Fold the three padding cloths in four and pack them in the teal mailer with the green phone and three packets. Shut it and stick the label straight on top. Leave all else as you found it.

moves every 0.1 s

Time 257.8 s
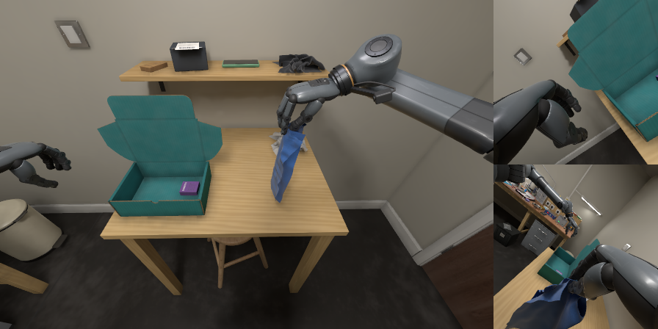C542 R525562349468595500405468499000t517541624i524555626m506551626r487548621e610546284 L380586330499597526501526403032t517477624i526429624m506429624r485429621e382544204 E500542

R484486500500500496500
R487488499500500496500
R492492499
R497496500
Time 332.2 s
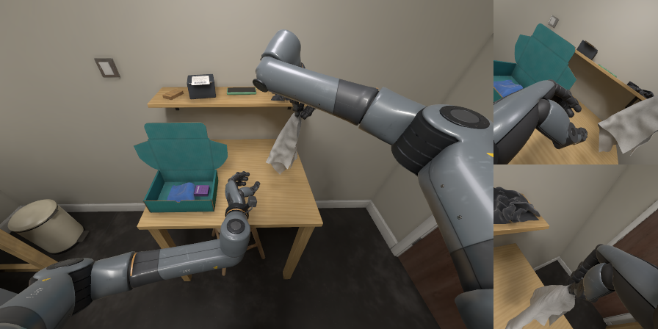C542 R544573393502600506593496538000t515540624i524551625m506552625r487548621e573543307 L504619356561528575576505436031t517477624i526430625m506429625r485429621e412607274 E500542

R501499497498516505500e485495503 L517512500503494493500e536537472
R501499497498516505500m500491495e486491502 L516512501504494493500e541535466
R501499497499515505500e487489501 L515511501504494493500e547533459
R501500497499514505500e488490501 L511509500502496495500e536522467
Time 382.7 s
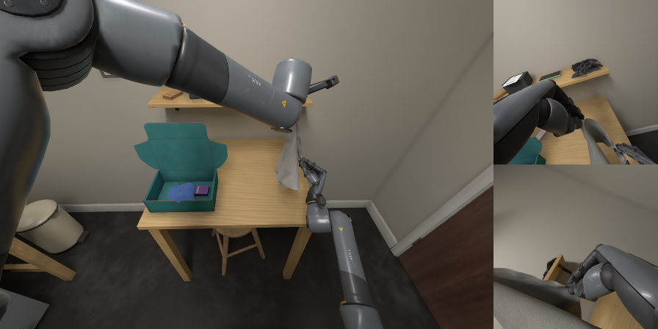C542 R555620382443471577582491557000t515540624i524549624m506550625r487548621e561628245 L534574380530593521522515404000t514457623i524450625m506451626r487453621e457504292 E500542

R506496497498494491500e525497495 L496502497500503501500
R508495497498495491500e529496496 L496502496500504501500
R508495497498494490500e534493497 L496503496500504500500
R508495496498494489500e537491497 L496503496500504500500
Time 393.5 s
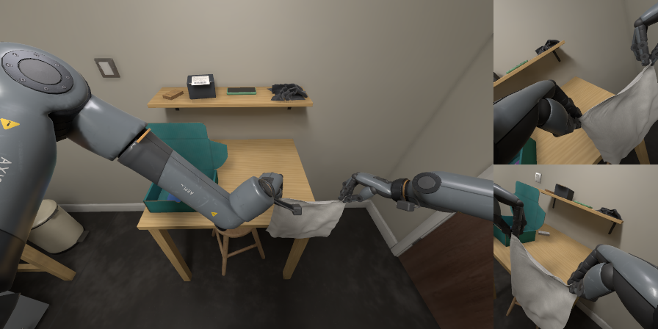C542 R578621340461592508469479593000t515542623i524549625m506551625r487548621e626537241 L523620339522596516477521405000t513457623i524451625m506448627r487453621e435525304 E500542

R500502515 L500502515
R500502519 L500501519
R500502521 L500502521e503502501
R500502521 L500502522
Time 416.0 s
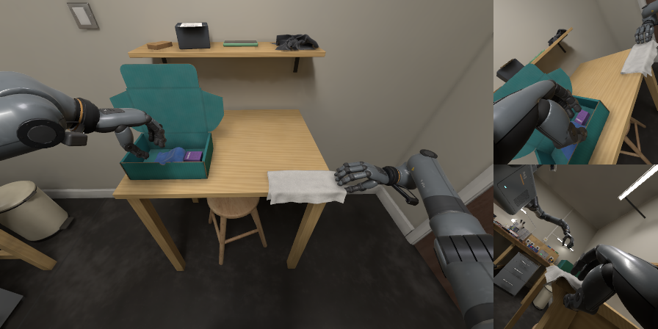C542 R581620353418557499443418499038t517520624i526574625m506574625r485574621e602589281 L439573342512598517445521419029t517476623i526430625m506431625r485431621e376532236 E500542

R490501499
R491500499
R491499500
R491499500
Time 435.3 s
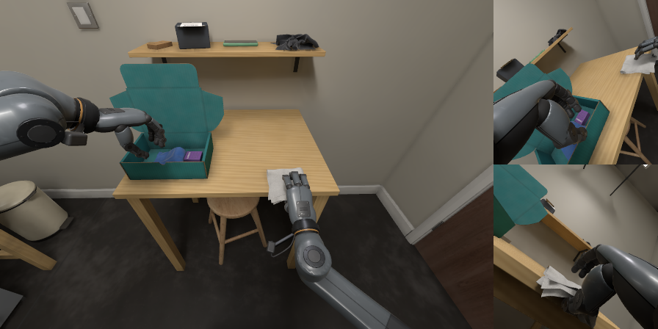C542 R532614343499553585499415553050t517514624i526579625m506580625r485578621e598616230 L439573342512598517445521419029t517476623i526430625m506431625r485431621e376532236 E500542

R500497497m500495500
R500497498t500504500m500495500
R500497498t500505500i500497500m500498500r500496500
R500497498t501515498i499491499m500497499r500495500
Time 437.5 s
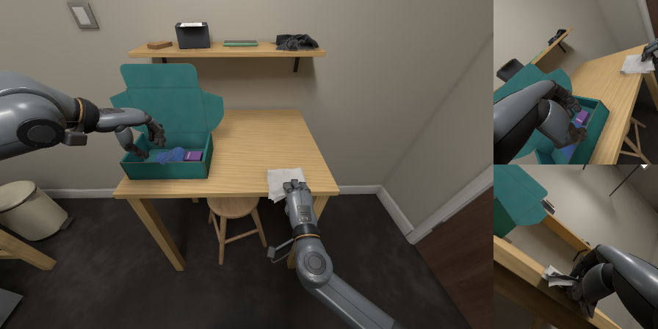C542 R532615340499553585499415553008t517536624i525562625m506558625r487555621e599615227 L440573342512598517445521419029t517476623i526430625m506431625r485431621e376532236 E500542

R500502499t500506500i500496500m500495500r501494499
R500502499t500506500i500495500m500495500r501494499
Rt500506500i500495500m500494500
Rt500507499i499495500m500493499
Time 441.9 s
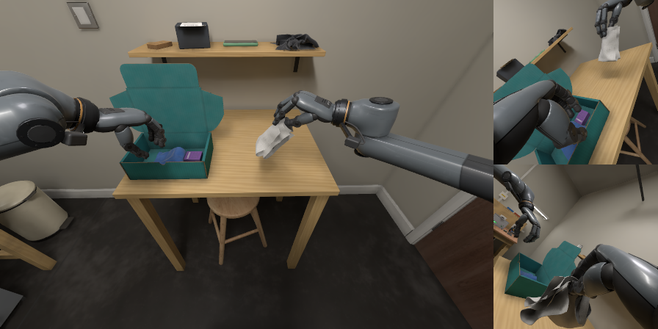C542 R523567363436570532437429531000t516539625i524554625m506554627r487548621e619553272 L440573342512598517445521419029t517476623i526430625m506431625r485431621e376532236 E500542

hold
R500500500500500500500
hold
hold
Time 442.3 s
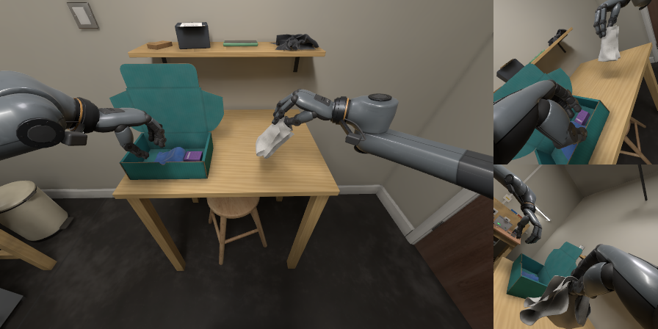C542 R523566364436571529436429529000t516539625i524554625m506554627r487548621e619553273 L439573342512598517445521419029t517476623i526430625m506431625r485431621e376532236 E500542

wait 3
B500500501
B502500508
B506500523
R499500500500499500500 L499500500 B509500540
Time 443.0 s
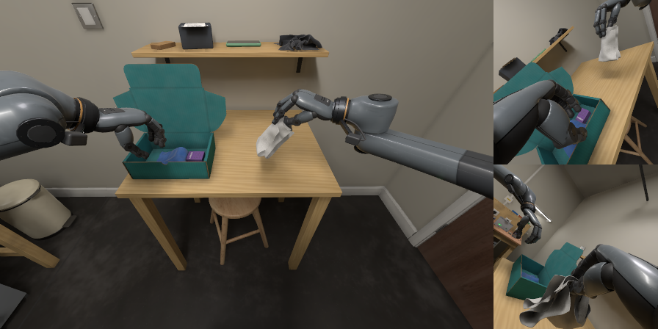C542 R523566364436570530436429529000t516539625i524554625m506554627r487548621e618553273 L439573342511598517445521419029t517476623i526430625m506431625r485431621e376532236 E500542

R497501501 B512501554
R497500501 L497501500 B515501563
R498499500 B517501569
B517501570
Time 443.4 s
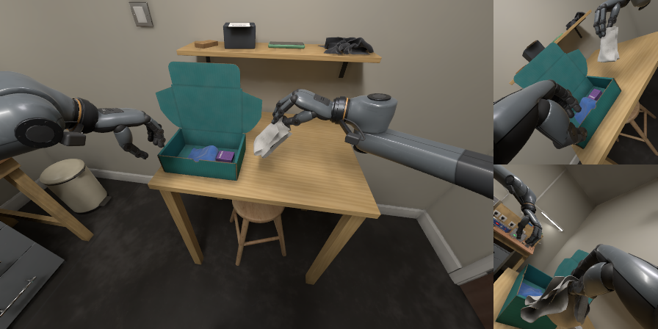C542 R522566364435571529435429529000t516539625i524554625m506554627r487548621e618553273 L439573342512598517445521419029t517476623i526430625m506431625r485431621e376532235 E500542

B516501568
B515501561
L500499499 B513501551
B509501538
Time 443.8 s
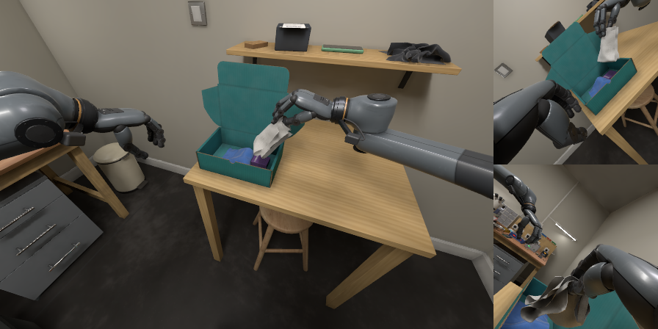C542 R522566364435571529435429529000t516539625i524554625m506554627r487548621e619553273 L439573341512598517445521419029t517476623i526430625m506431625r485431621e377532235 E500542

L502499500 B505500522
R502499498 B502500507
R503499499 L502499499
hold
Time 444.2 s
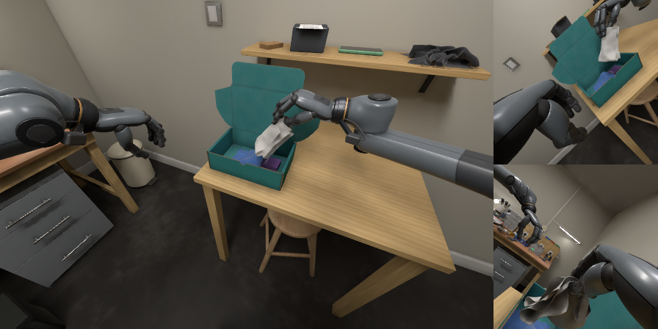C542 R522566364435571529435429529000t516539625i524554625m506554627r487548621e619553273 L439573342512598517445521419029t517476623i526430625m506431625r485431621e377532236 E500542

hold
hold
hold
R500500499
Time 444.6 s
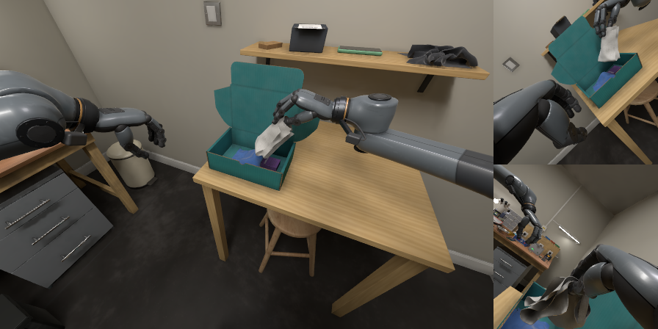C542 R523566364435571529435429529000t516539625i524554625m506554627r487548621e619553273 L440573342512598517445521419029t517476623i526430625m506431625r485431621e376532236 E500542

hold
hold
hold
hold
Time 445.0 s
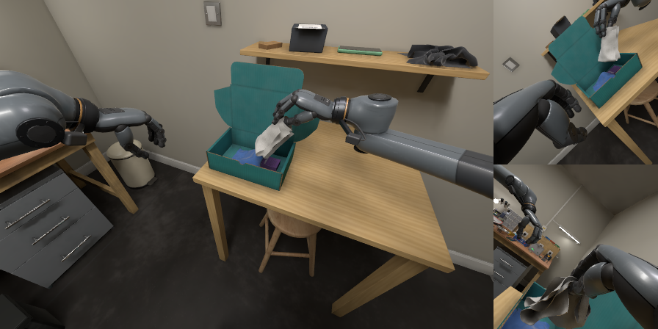C542 R523566364435571529435429529000t516539625i524554625m506554627r487548621e619553273 L440573342512598517445521419029t517476623i526430625m506431625r485431621e376532236 E500542

hold
hold
hold
hold
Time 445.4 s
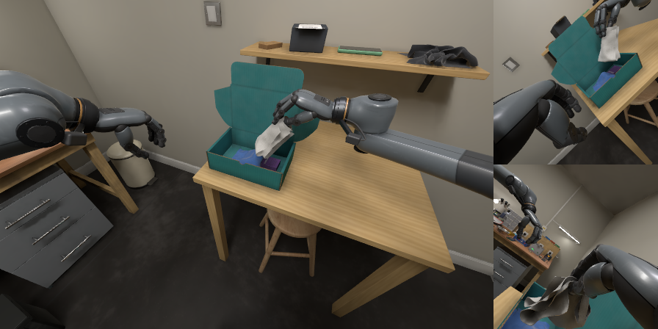C542 R523566364435571529435429529000t516539625i524554625m506554627r487548621e619553273 L439573342512598517445521419029t517476623i526430625m506431625r485431621e376532236 E500542

hold
hold
hold
R497500502
R493501504
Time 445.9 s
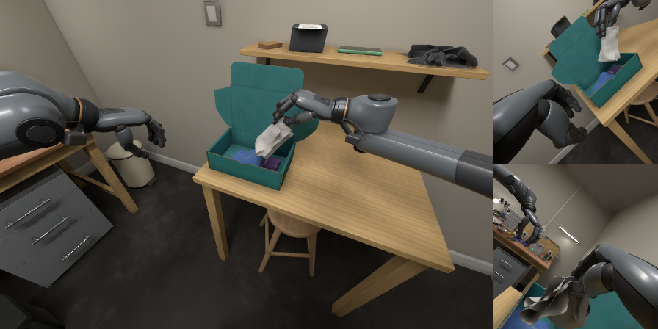C542 R522566364435571529435429529000t516539625i524554625m506554627r487548621e618553273 L439573342512598517445521419029t517476623i526430625m506431625r485431621e376532236 E500542

R490502505
R490502506
R490503507
R489504508
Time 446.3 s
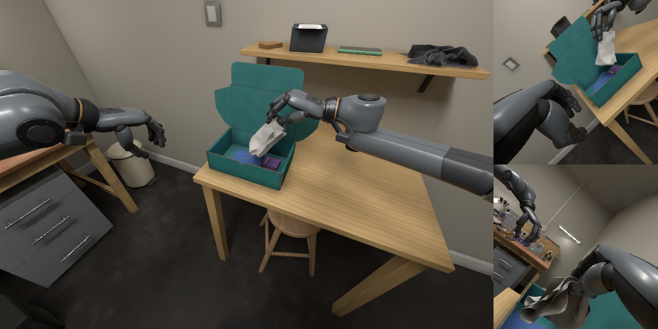C542 R518567366435571529435429529000t516539625i524554625m506554627r487548621e616554277 L440573342512598517445521419029t517476623i526430625m506431625r485431621e376532236 E500542

R487504508500500501500
R487505508
R486506508
R486507508
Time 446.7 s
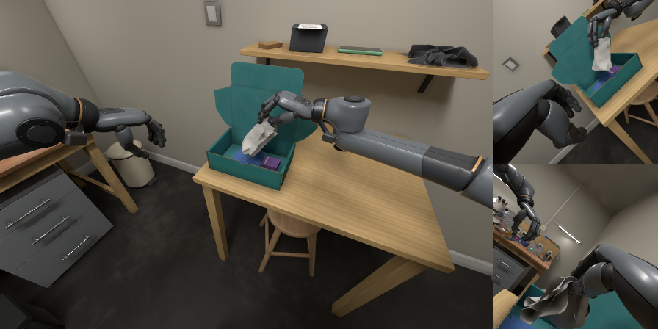C542 R513569370435570529436429529000t516539625i524554625m506554627r487548621e612557282 L439573342512598517445521419029t517476623i526430625m506431625r485431621e376532236 E500542

R485507508
R485508509
R485509509501501501500
R486510509
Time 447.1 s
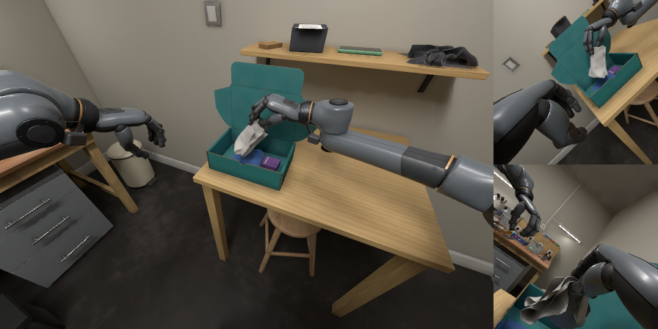C542 R505573374435570529436428529000t516539625i524554625m506554627r487548621e607560287 L440573342512598517445521419029t517476623i526430625m506431625r485431621e376532236 E500542

R485511508
R484512508
R483514509
R484516509500500500500
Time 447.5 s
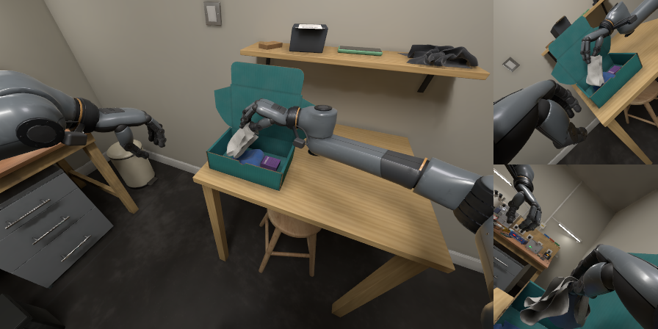C542 R498579378434569530437428529000t516539625i524554625m506554627r487548621e602565292 L439573342512598517445521419029t517476623i526430625m506431625r485431621e376532236 E500542

R486517508
R488518507
R491518505
R495518503
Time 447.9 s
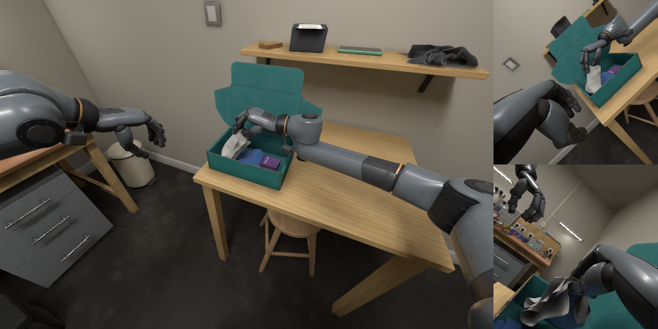C542 R493586381434569529437428529000t516539625i524554625m506554627r487548621e596570295 L440573342512598517445521419029t517476623i526430625m506431625r485431621e376532236 E500542

R499519501500500499500
R502520499499500498500
R504517498499500496500
R506514497498500495500
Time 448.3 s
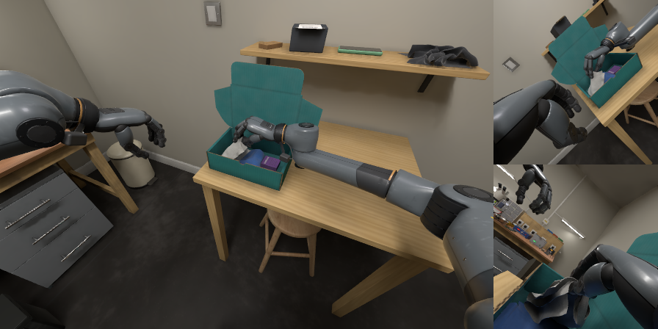C542 R493595381436572529434430529000t516539625i524554625m506554627r487548621e595573295 L439573342512598517445521419029t517476623i526430625m506431625r485431621e376532236 E500542

R509510496497500494500
R510508495497500493500
R510507495497500493500
R509507495497500493500
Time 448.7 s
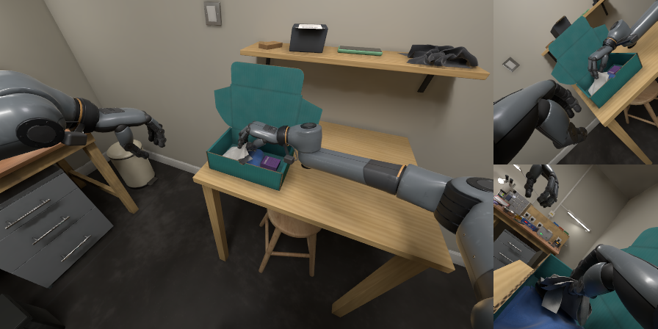C542 R498599379444579526428438532000t516539625i524554625m506554627r487548621e598567294 L439573342512598517445521419029t517476623i526430625m506431625r485431621e376532236 E500542

R509507496497500493500
R508507497496500493500
R506506497497500494500
R505505497498500494500
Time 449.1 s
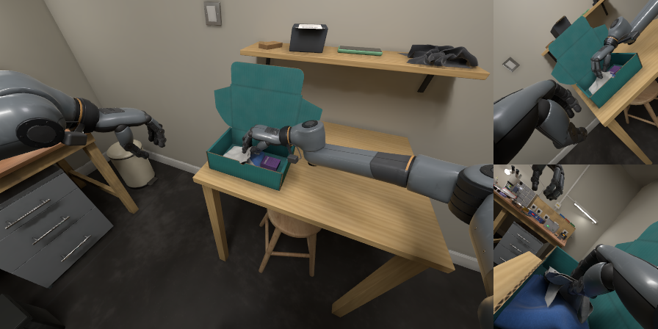C542 R501603377452585522423447535000t516539625i524554625m506554627r487548621e599560295 L439573342512598517445521419029t517476623i526430625m506431625r485431621e376532236 E500542

R505504498498500495500
R504503498498500496500
hold
R501500500499500499500
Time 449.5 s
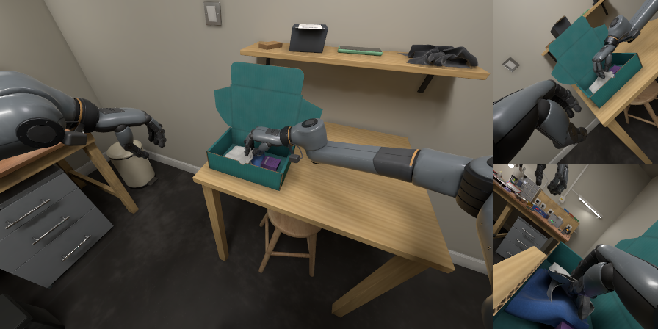C542 R503604376457588520420453536000t516539625i524554625m506554627r487548621e599556295 L440573342512598517445521419029t517476623i526430625m506431625r485431621e376532236 E500542

hold
R500500500
hold
hold
R499499500500500499500t504532486i499485493m500489494r500502501
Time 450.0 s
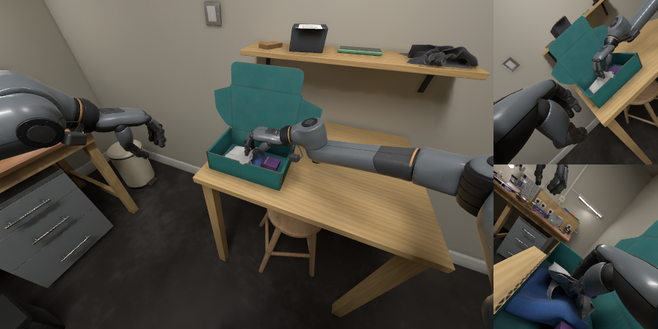C542 R503604376457588519420453537000t516539625i524554625m506554627r487548621e599556295 L439573342512598517445521419029t517476623i526430625m506431625r485431621e376532236 E500542

R497499501t502514494i500496497m500499497r499508501
R496499502499500498500t501493498i501512500m500511499r498520502
R497499502t501486499i501513500m500513498r499515500
R497498502499500498500t501483499i501514499m500513498r499508499
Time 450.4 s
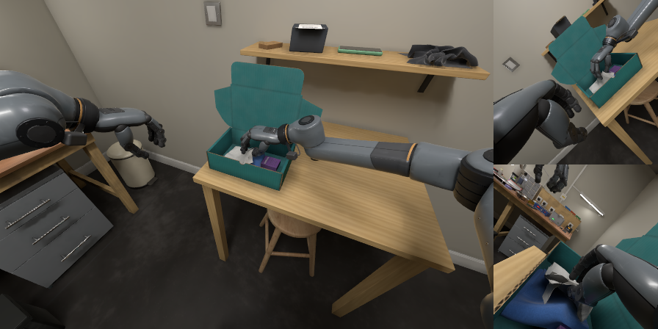C542 R502604377460590518418456537017t517532624i525565625m506565625r486564622e598554296 L440573342512598517445521419029t517476623i526430625m506431625r485431621e376532236 E500542

R497499501t500489500i501506500m500506499r500505499
R497499501499500498500t500496500m500502500
R497499501
R497498502500500498500t500501500i500499500
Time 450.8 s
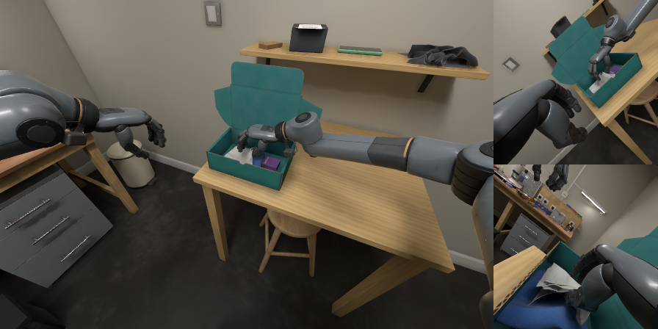C542 R501604378461591517417458538028t517525624i525569625m506569624r486568621e596551298 L439573342512598517445521419029t517476623i526430625m506431625r485431621e376532236 E500542

R497500501499500498500
R497500497499499497500
R498500493498499497500
R499501492498500496500
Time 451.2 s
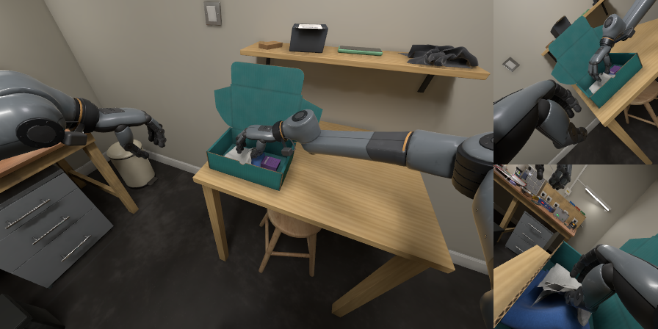C542 R500604376466593515415463538027t517525623i525568625m506568624r486568621e594548299 L440573342512598517445521419029t517476623i526430625m506431625r485431621e376532236 E500542

R499501492498501496500
R498501492498500496500
R499501492498500495500t500502500i500498500m500498500r500499500
R501501491498500495500t500504500i500497500m500499500r500494500
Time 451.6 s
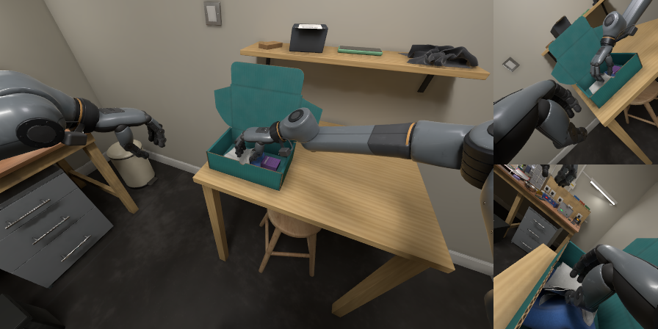C542 R499604372472595512413470539025t517526623i525567625m506568624r486568621e593543299 L439573342512598517445521419029t517476623i526430625m506431625r485431621e376532236 E500542

R504500491498500495500t500501500i500499500m500498500r500499500
R506501491498500494500m500499500
R506501491497500494500
R506501491497500494500
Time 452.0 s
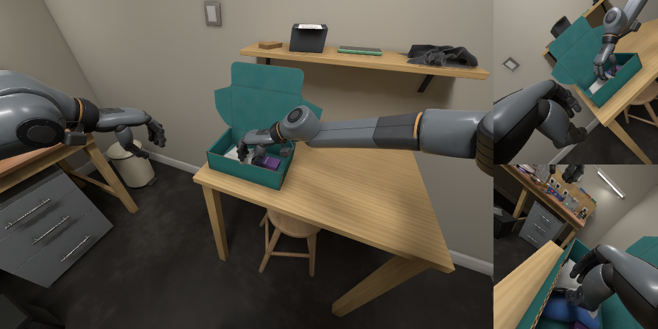C542 R502605368480598509411479540023t517527623i525567625m506566624r486567621e592536298 L439573342512598517445521419029t517476623i526430625m506431625r485431621e376532236 E500542

R506500492497500495500i500499500r500499500
R507498493498500495500t500504499i500497499m500499500r501494500
R507496495498500495500t500501500i500499500r500499500
R507495497498500496500t500503500i500498500r500495500
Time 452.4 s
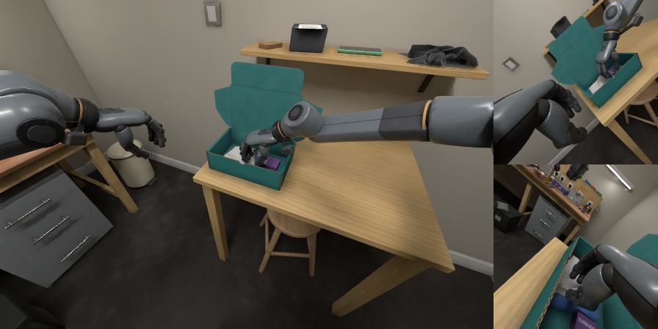C542 R505604366488599506410486541020t517529623i525565624m506566624r486564621e591530297 L439573342512598517445521419029t517476623i526430625m506431625r485431621e376532236 E500542

R507494498498500496500t500506499i500497499m500499499r500502500
R506487499t500499500i500501500m500500501
R505479500i500502500
R505475500m500500501
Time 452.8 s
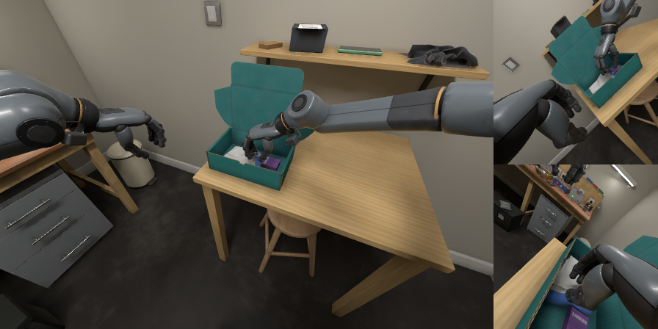C542 R508597365490599504410489541020t517529623i525565624m506566625r486565621e591525295 L440573342512598517445521419029t517476623i526430625m506431625r485431621e376532236 E500542

R505475501
R505475501
R504477501
R503486501
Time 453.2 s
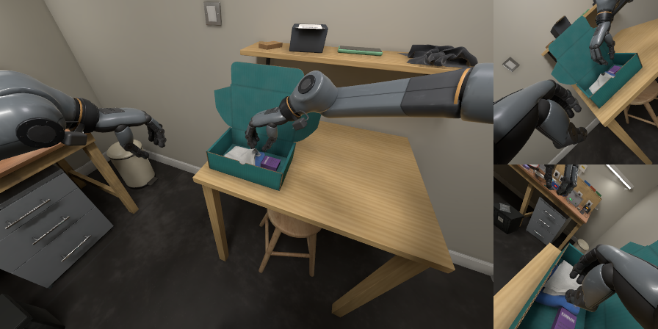C542 R510587366490599504410489541021t517528623i525566624m506565625r486565621e592520292 L439573342512598517445521419029t517476623i526430625m506431625r485431621e376532236 E500542

R501495500
hold
hold
R517491495502502503500t500497500i500503500m500504499r500504500
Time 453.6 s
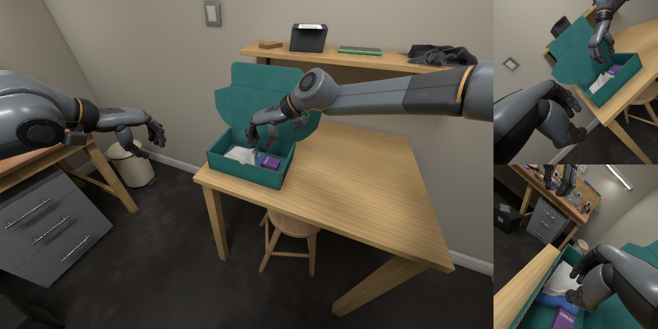C542 R510587366490599504410489541021t517528623i525566624m506565625r486565621e592520291 L439573342512598517445521419029t517476623i526430625m506431625r485431621e376532236 E500542

R533481490504504507500t500491500i501509500m500509499r499509500
R541476488505505510500t500486501i501514501m500513500r499510500 L502499499
R539479488504505509500t500487500i501512500m500512500r499510500
R524487493502504505500t500492500r499508500
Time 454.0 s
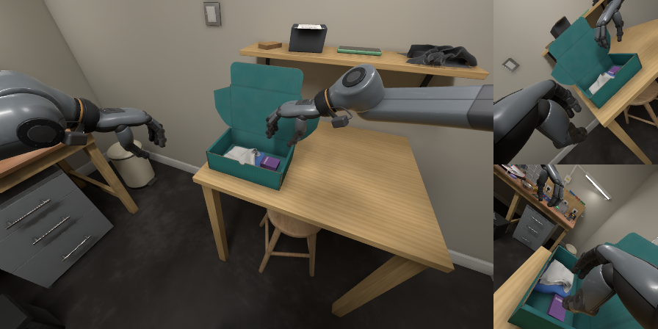C542 R526577361478597513415475547048t517514624i526579625m506579624r485577621e607522278 L440573342512598517445521419029t517476623i526430625m506431625r485431621e376532236 E500542

R506496498
R498500501500500500500
L499500500
hold
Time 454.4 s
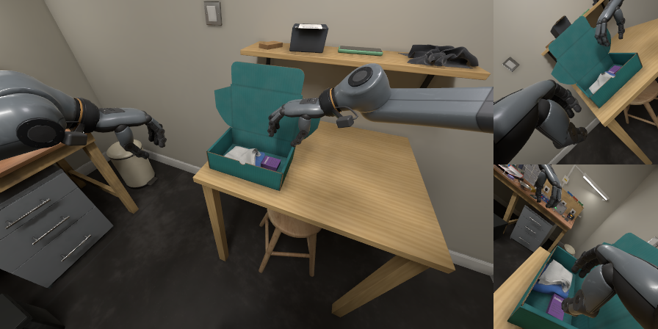C542 R527577361478597513416474547052t517513623i527581624m506581624r484581621e609522276 L440573342512598517445521419029t517476623i526430625m506431625r485431621e376532236 E500542

hold
hold
R509502496502505502500t500495500i500505500m500505500r500505500
R518503492504511505500t500490500i501510500m500511500r499511500
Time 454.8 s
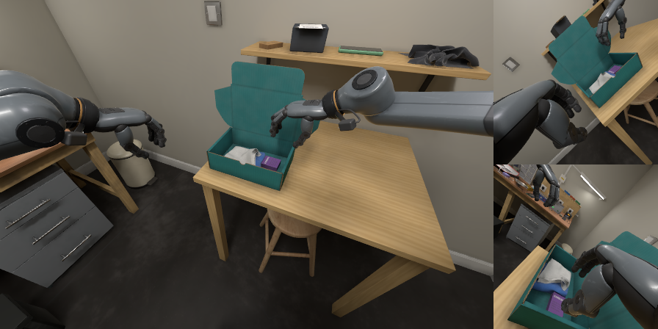C542 R530578360476596516419471551057t517510623i527583625m506583624r484583621e611522273 L440573342512598517445521419029t517476623i526430625m506431625r485431621e377532235 E500542

R523503489506513506500t500490500
R523503489506513505500m500506500
R522503490505513505500i500502500
R521503490505513505500
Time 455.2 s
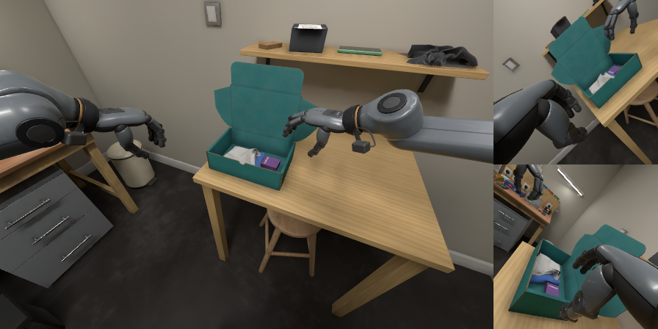C542 R539579356473592529434460563073t517502623i528591625m506591624r483591621e619526260 L440573342512598517445521419029t517476623i526430625m506431625r485431621e376532236 E500542

R520503490506513506500
R520503490506512505500
R516503492504510504500
R511502495503507503500
